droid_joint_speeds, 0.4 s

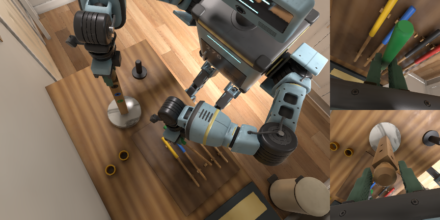R joints 148 21 -105 65 -61 101 88, 563 -163 349, 1 -1 -100, -71 -70 0, 49. L joints 129 19 -107 95 -81 97 -3, 488 128 133, -2 35 -94, -97 -25 -7, 14. Torso joints 435. Base. Camera 692 192 925, -29 -24 -93, -73 68 5

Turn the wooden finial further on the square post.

[-0.16, 0.06, 0.32, 0.03, -0.19, 0.11, -2.06, 0.56, -0.15, 0.18, 0.38, -0.53, 0.47, -0.22, 0.06, 1.00, 0.000, 0.000, 0.000, 0.000]
